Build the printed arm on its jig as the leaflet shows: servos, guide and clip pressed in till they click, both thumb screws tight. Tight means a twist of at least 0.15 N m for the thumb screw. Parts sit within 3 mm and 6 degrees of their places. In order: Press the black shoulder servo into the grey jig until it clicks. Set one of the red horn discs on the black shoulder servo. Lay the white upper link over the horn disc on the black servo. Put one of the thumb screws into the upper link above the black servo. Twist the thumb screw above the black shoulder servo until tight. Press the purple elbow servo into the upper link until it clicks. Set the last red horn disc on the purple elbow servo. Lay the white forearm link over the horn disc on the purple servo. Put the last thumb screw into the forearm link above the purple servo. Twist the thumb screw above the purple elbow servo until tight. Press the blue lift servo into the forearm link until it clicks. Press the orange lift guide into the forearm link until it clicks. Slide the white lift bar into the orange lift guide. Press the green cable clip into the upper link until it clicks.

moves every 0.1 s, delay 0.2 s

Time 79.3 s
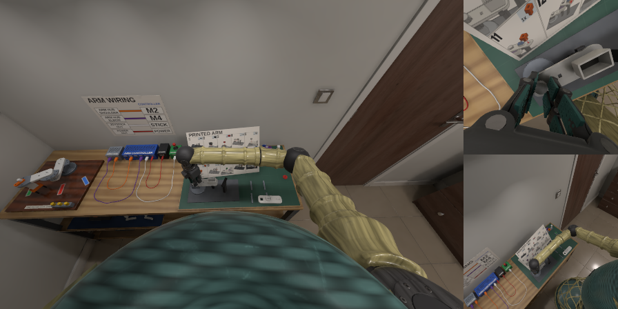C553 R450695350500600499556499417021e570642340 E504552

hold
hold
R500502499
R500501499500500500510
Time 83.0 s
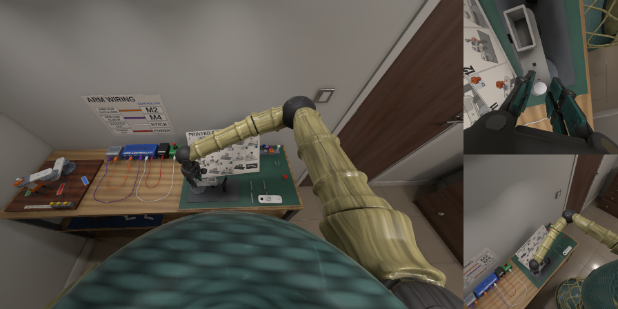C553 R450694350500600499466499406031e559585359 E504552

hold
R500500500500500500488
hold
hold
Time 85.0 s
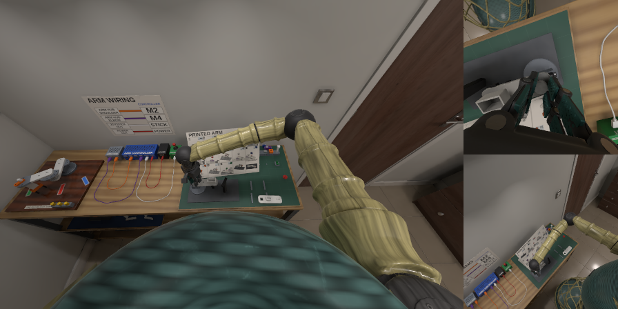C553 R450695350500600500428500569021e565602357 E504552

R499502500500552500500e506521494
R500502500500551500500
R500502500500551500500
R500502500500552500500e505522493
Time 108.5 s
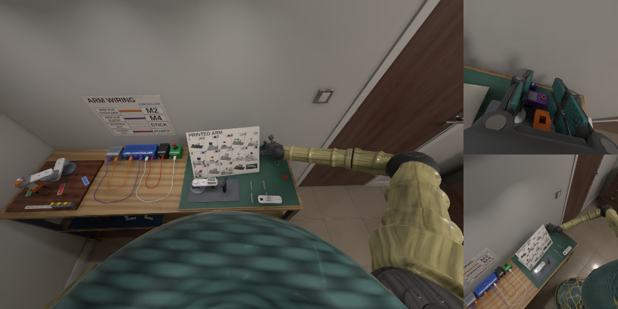C553 R565705425498562579600501501039e648609314 E504552

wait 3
R499487500
R498474500501499500500
R497464494
R494462484
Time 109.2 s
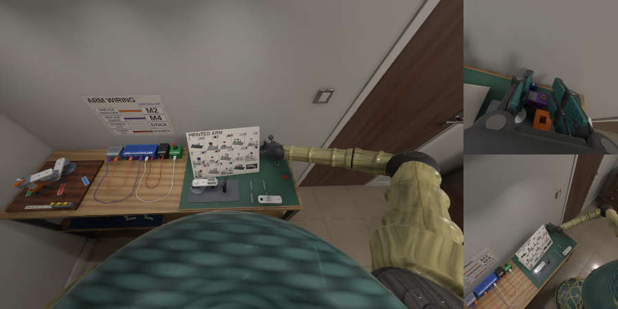C553 R565702425498561579600501502039e649606314 E504552

R491464472
R490470462
R489475457499500500500e515492484
R487479455498500500500e512495486
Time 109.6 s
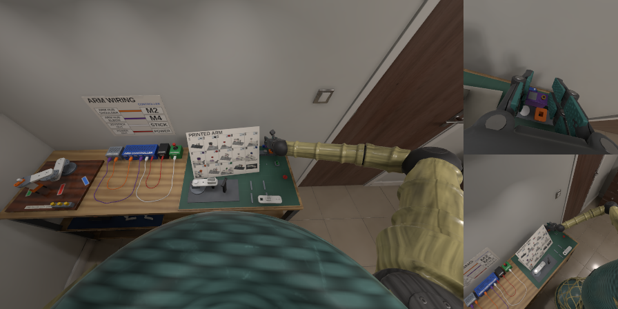C553 R563686416498561579600501502039e656599309 E504552

R484481455498500500500e509494490
R480483457498500499500e504498495
R471486461e496502505
R464490466499500500500
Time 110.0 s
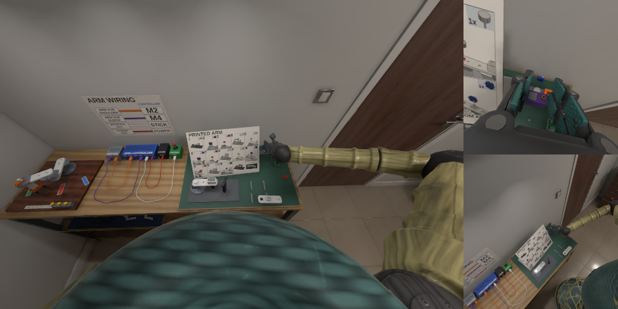C553 R556677396498563578600501502039e660597304 E504552

R458493471
R454496474
R452497477
R452498479501500500500
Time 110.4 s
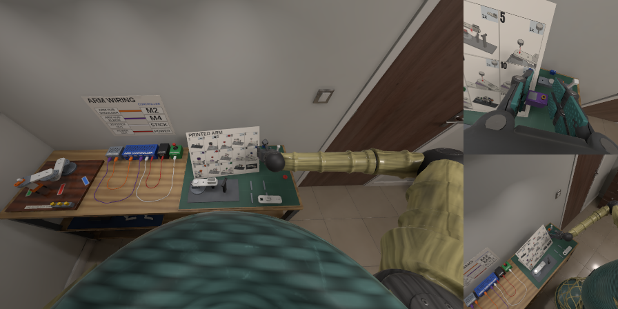C553 R541673382498564577600501503039e652600313 E504552

R451498479e462520530
R451498479e459521529
R451499479501500500500e457521528
R452499480e455520526
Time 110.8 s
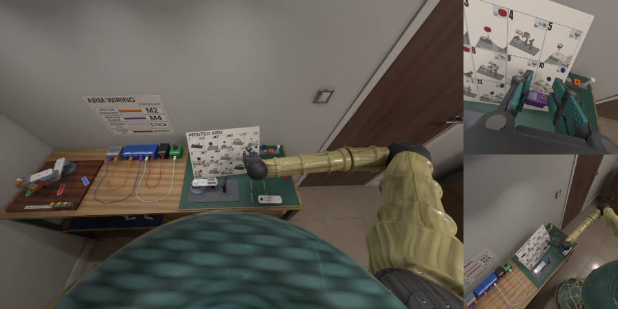C553 R520672373498563578600501503039e636608326 E504552

R452499480
R452499479
R452500479501499500500
R453501478
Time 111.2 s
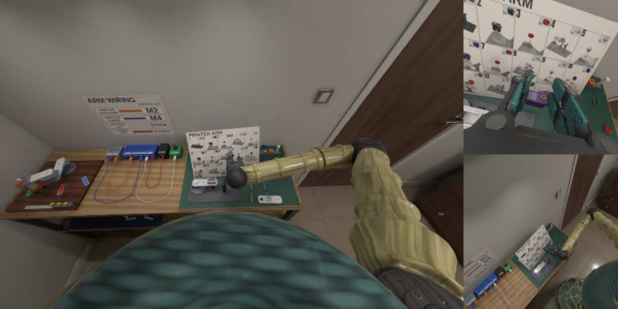C553 R499671364498562578600501503039e615617337 E504552

R454504478
R457507479
R469512485
R483514491
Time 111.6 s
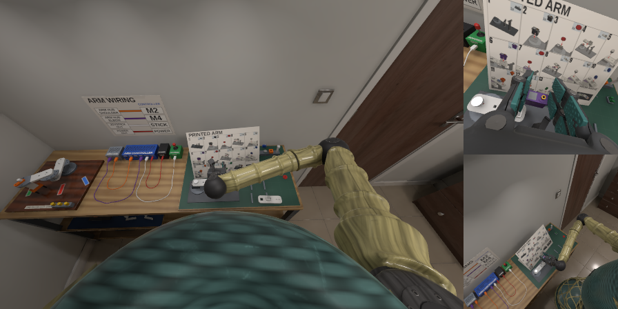C553 R478673355497562579600500503039e593625344 E504552

R494510496
hold
R500500500
hold
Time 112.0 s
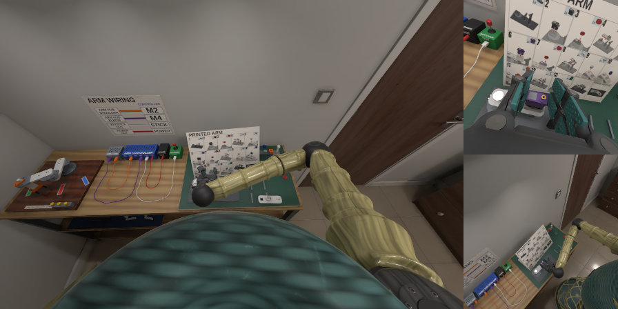C553 R472677351497562579600500503039e587629343 E504552

hold
R501502500
R502505500500501500500
R502505500
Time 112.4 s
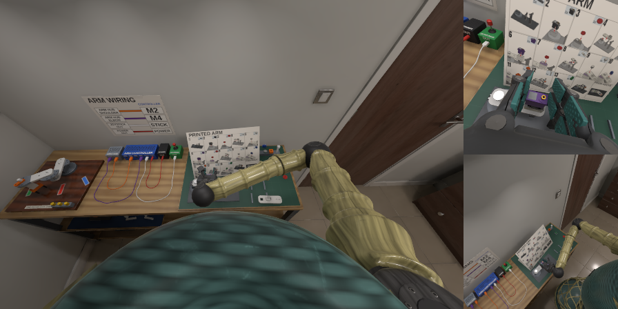C553 R472677351497562579600501503039e588629343 E504552

R500503500
hold
hold
R500500499
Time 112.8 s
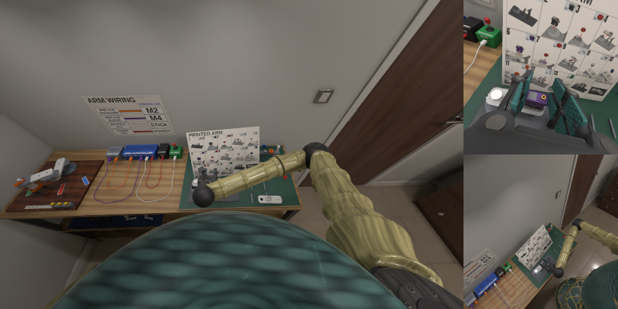C553 R472679351498562579600501503039e588630343 E504552

hold
R500500500
hold
hold
R500499500
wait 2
R500500500
hold
R500501500
R500502500
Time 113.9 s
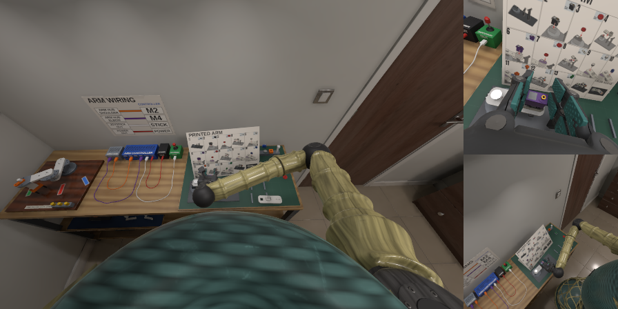C553 R472679351498562579600501503039e588630343 E504552

R500502500
R500502500
R500502499
R500502499
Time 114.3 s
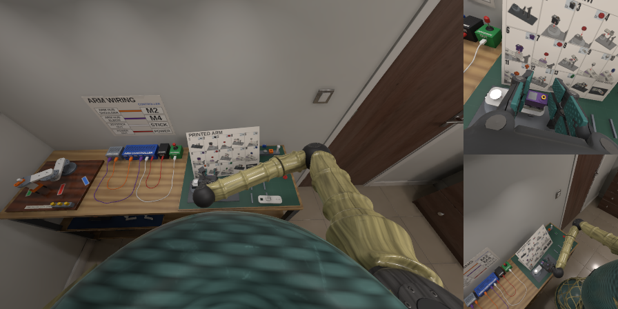C553 R472680352498562579600501503039e588630343 E504552

hold
R500501500
hold
hold
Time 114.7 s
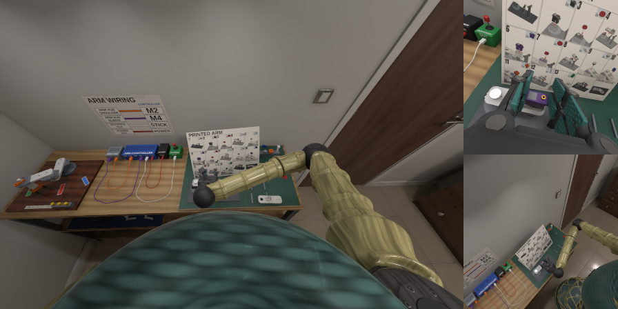C553 R472681351498562579600501503039e588631342 E504552

hold
R499505500
R499510500
R500511499501500500500
R500510499
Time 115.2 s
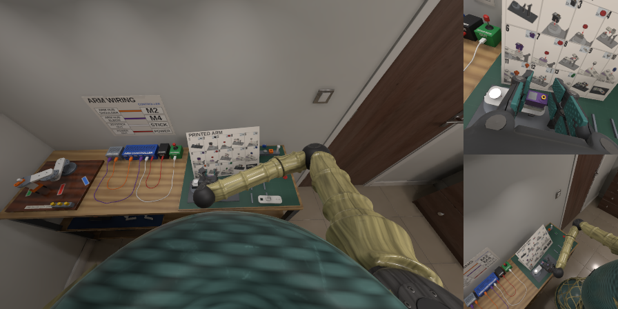C553 R472682352498562579600501502039e588632342 E504552

R499507500
R499505500
R500504500
R500505500
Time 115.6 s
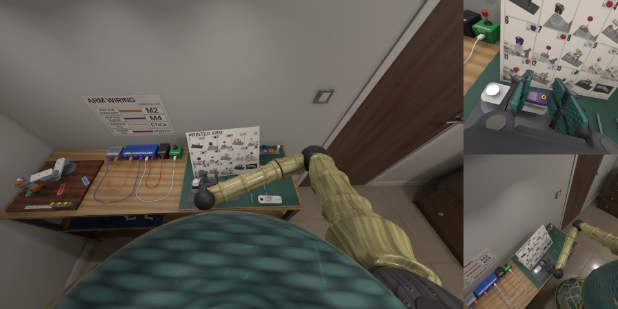C553 R472686351498561579600500502039e587633341 E504552

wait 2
R499503500
R499501500
R499500500
hold
R499499500
hold
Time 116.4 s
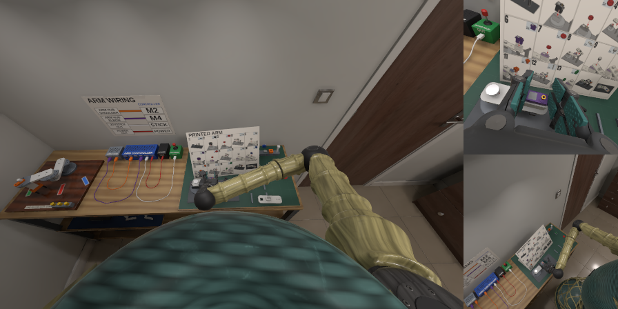C553 R472686351498561579600500502039e588633341 E504552

hold
hold
R500500500500500500515
R500500500500500500511
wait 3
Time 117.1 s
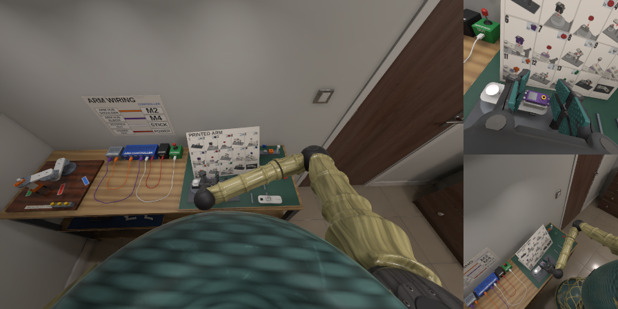C553 R472686351498561579600500503049e588633341 E504552

hold
R503487500500501500500
R509475502500502500500
R524476506499506500500
R540485508499510500500
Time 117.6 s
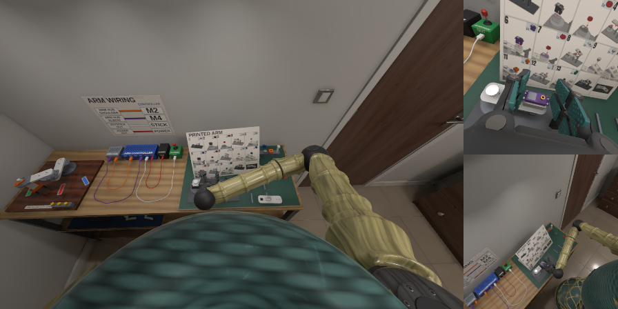C553 R473682351498561579600500502050e589630342 E504552

R549495510499512500500
R551504509499513500504
R550508508500513499500
R550510507500512500500
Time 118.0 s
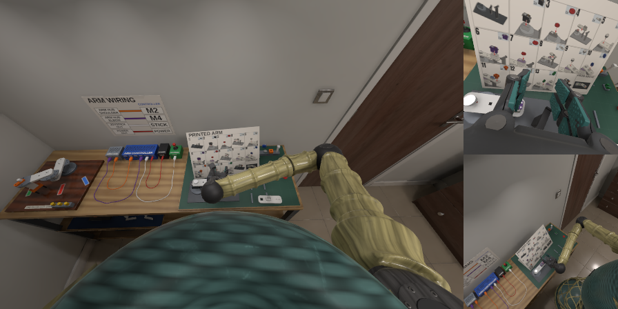C553 R491677355510563577599501487050e604629338 E504552

R550512507499512500500
R550513507499513500500
R550512507499513500500
R549512507499512500500
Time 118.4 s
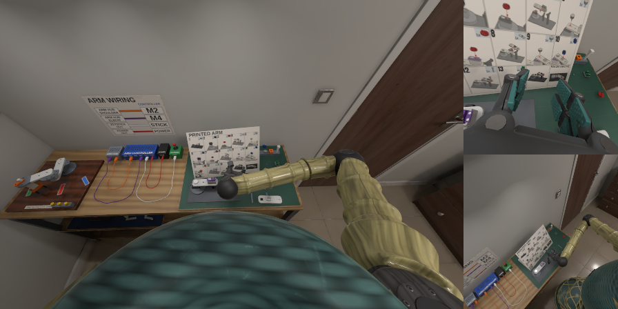C553 R513682358523564573595501469054e620629329 E504552

R549512507499512500500
R550513507499512500500
R550513507499513501500
R549513507499513501500e528499475
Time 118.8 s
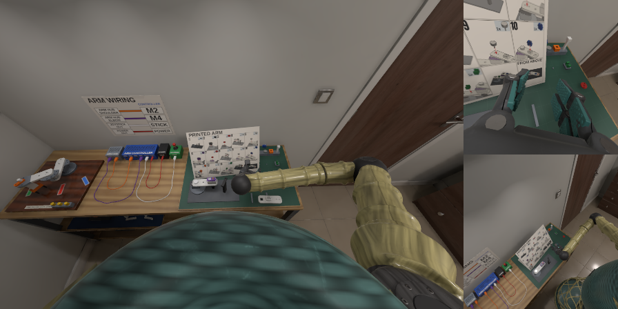C553 R535688361536565567588500452054e634627319 E504552

R549512507499512500500
R549512506499512500500
R549513507499512501500
R548514507499512501500
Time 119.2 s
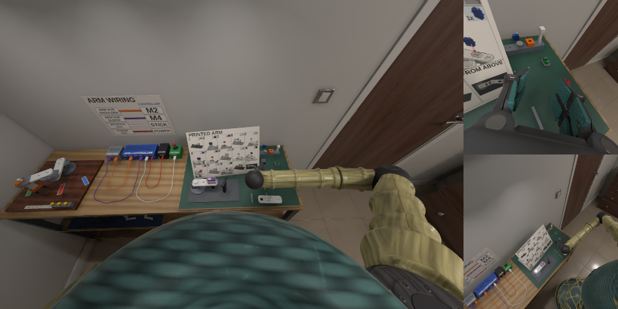C553 R557693364547566558577500436054e646625308 E504552

R547516506499512501500
R544518506500511501500
R534519504500508500500
R521517503500505500500e504505490
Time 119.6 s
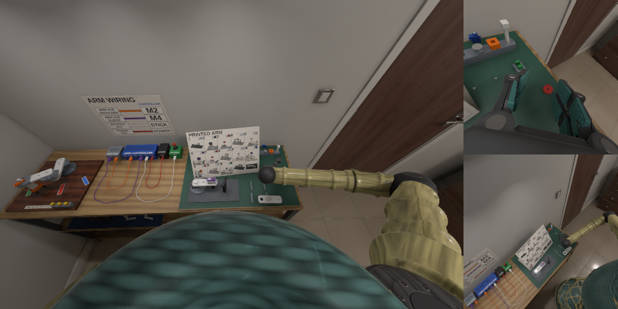C553 R578700367556568547564501423054e654623299 E504552

R509510502
hold
R499500499500500500500
hold
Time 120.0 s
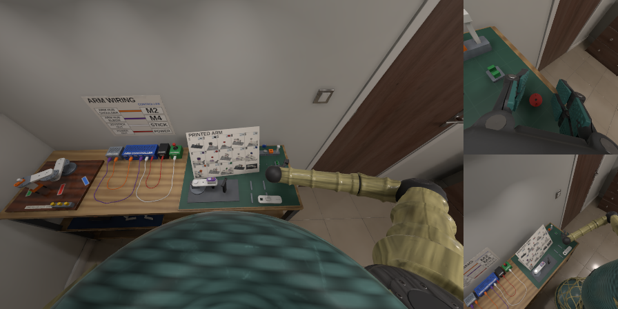C553 R586706368559568543559501419054e655624297 E504552

hold
hold
R499506501499500500487
R499512501499500499486
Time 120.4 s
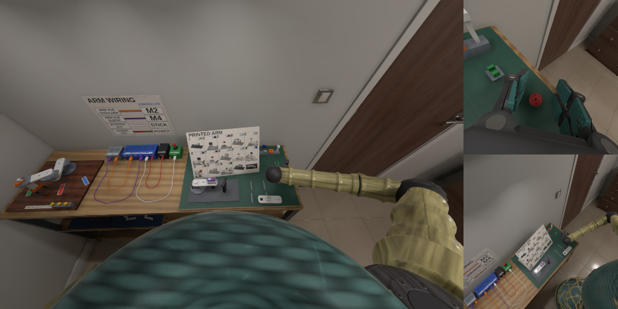C553 R586707368559568543559501419054e655624297 E504552

R500514500
R500512500
R500507500
hold
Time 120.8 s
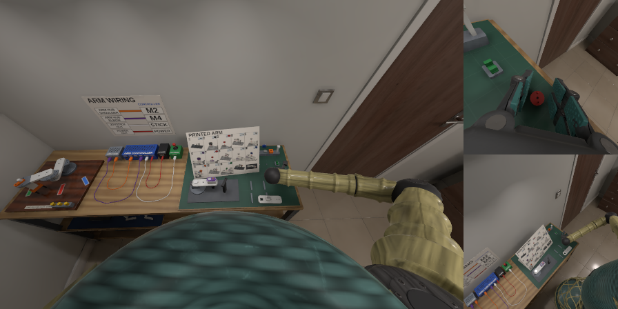C553 R586712368559568543559499419040e654626297 E504552

hold
R500500500500500500460
hold
hold
hold
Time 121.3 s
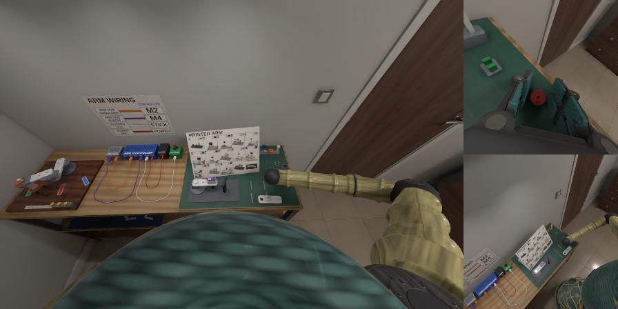C553 R586713368559568543559500419032e654627298 E504552

hold
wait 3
R494488499500497500500
R486477498500493500500
R474474497500488500500
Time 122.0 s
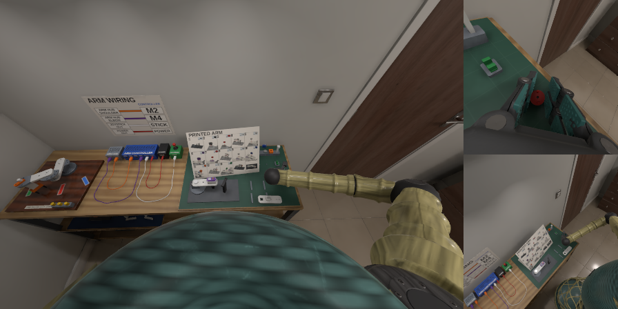C553 R586712368559568543559500419025e654626298 E504552

R464478496500484500500
R460482495500482500500
R460484496500481500500e496497508
R460486495500480500500e495498508
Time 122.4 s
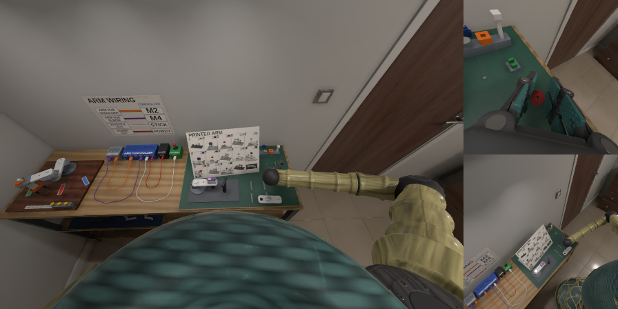C553 R574702367549568554574500433025e654622301 E504552

R459485495500481500500e494497510
R459486495500481500500
R459487495500481500500
R460487495500481501500
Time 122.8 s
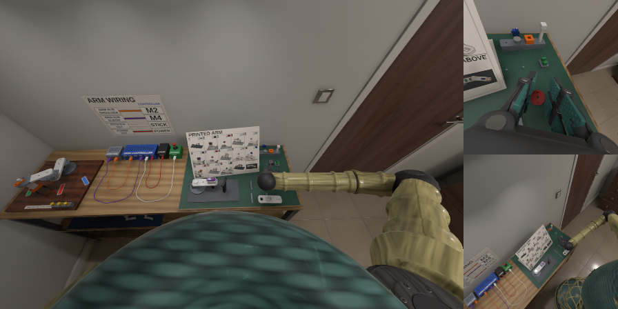C553 R556695365532568566590500457025e651621306 E504552

R460487494500481501500
R460486495500480500500
R460486495499480500500
R459487495499481501500
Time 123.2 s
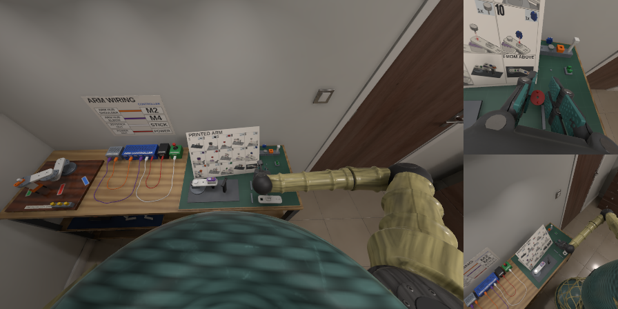C553 R538689363512568572599500484025e647617311 E504552

R460487494500481501500e491493512
R460487494500481500500e491493513
R460487494500480500500
R459488494500480501500
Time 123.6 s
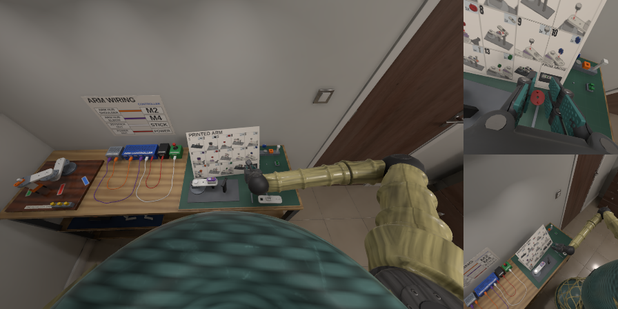C553 R521683360490568573599500514025e643614318 E504552

R459488494499481501500
R460489494499481500500
R459490493500480500500
R459493493500480501500
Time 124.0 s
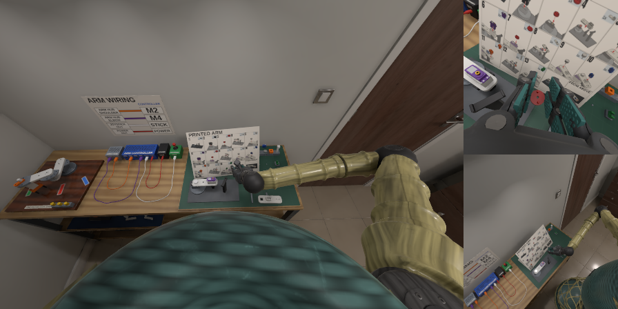C553 R503678358470568567591500541025e636608326 E504552

R460496493499481501500
R460499493499481500500
R462503492499481500500
R470509494499485500500e482498512
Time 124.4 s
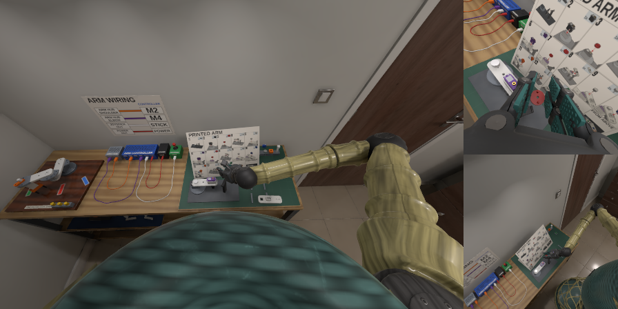C553 R485675354452568555575500566025e627603334 E504552

R480513497500491500500e488505507
R491509498500495501500
R498503499
hold
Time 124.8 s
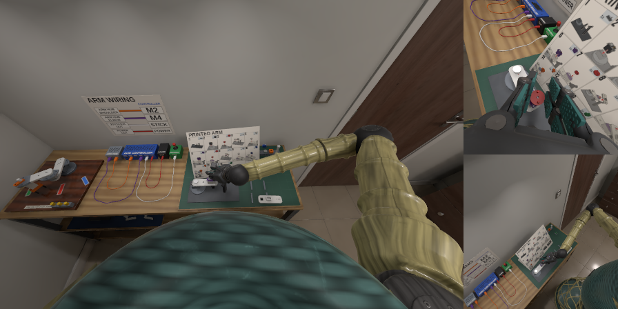C553 R474679352442568545561500579025e621602338 E504552

hold
R499503499501502499500
R499505498501503498500
R500505499
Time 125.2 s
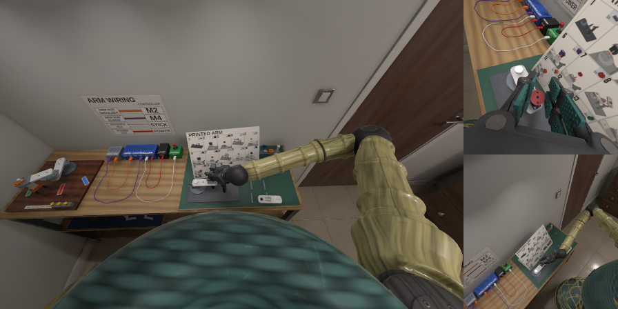C553 R474680352442568544561500579025e621603338 E504552

R500504500
R500503500
hold
hold
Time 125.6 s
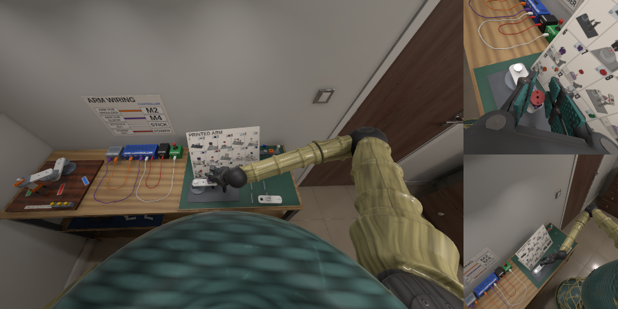C553 R474682352444569546563499578025e620605338 E504552

hold
R500501500501500500500
R500503500
R500503500501500500500
R499503500
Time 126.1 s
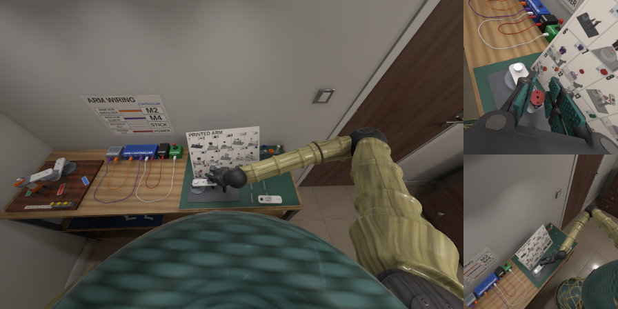C553 R474682352444568547563498578025e620606338 E504552

hold
hold
R499501500
R499500500
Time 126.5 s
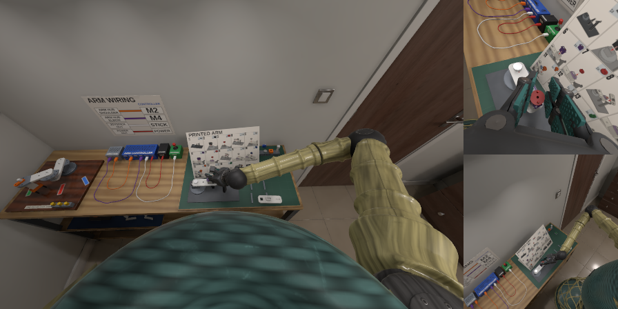C553 R474683352444568547563497578025e620606338 E504552

hold
hold
R500501500
R500502500
hold
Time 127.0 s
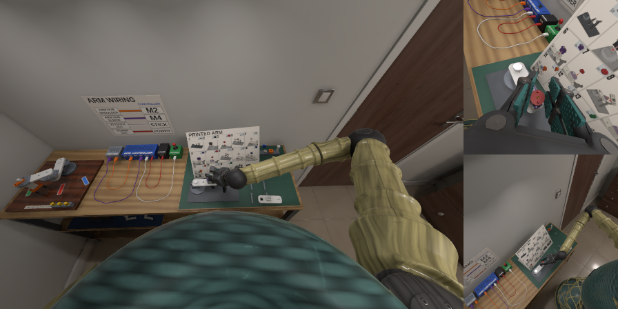C553 R474683352444568547563498578025e620606338 E504552

hold
hold
R500501500
R500503500
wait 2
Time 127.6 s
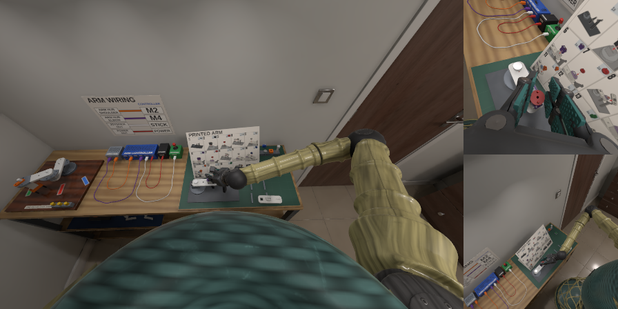C553 R474684352444568547562498578025e620607338 E504552

R499501500500500499515
R499501500500500499512
hold
hold
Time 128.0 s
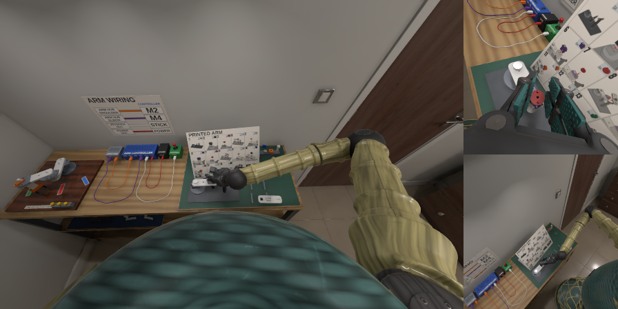C553 R474684352444568547562497578030e620607338 E504552

R500499499
hold
hold
hold
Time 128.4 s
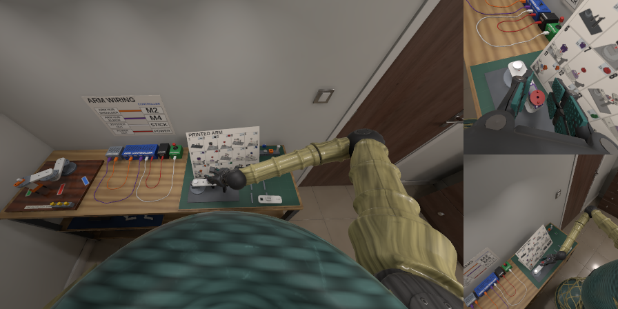C553 R474684351444568547562497578038e620607338 E504552

R502487500500501500500
R506477499500504500500
R514480497499511500500
R521490495499516499500
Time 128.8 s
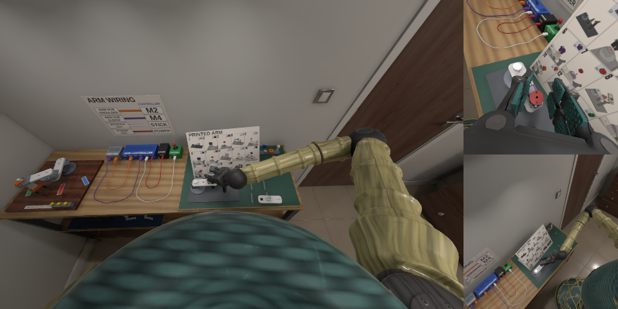C553 R475679351445568549565497576038e621604338 E504552

R525495494499519499500
R525499495499520499500
R525501495499519499500
R525501494499519499508
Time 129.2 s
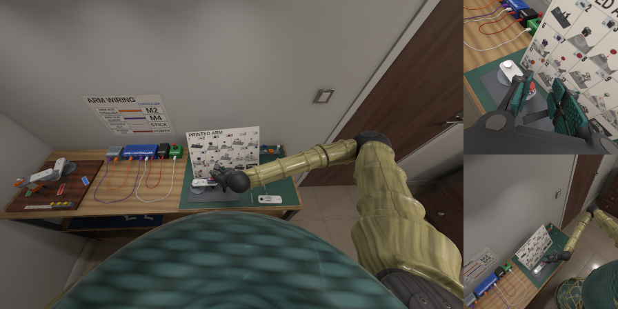C553 R485676349460570559582498557038e624609335 E504552

R525503494499520499500
R525504494499520499509
R525505495499520499500
R525506495499520500500
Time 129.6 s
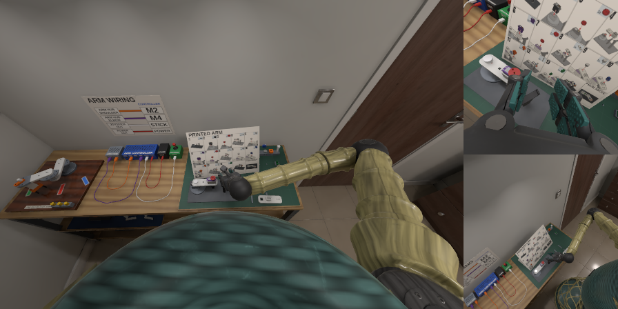C553 R496677347479572567595498532049e625616332 E504552

R524507494499520500500
R524507494499520499510e498522491
R523507494499519499500
R523509494499519500500
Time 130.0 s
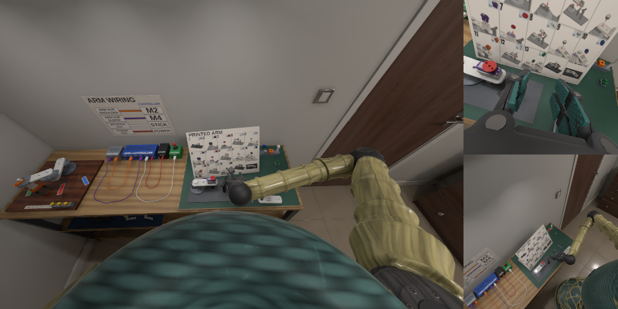C553 R507679344499573569600499503059e625624328 E504552

R523509494499520500500
R523509494499520500500
R523509495499520500500
R523509495499519500506
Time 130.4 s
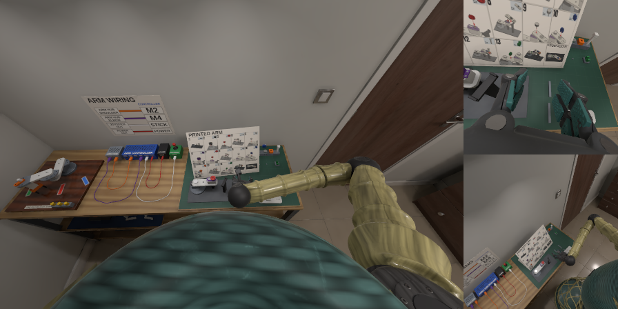C553 R517683342518574565597499474059e626632323 E504552

R522508495499518500500
R520507495499517500510e501499500
R519508495499517500500e497475518
R520508495499518501500e496463525
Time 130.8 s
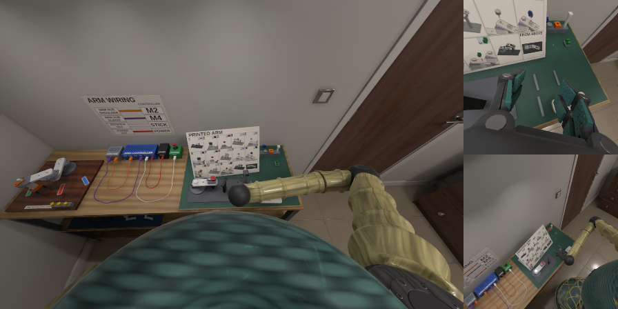C553 R527686339534576556586499449070e627636320 E504552

R522508495499519501500e498468519
R523508494498520501500e501478511
R523508494498520501500e504484505
R523508495499519501500e507490499
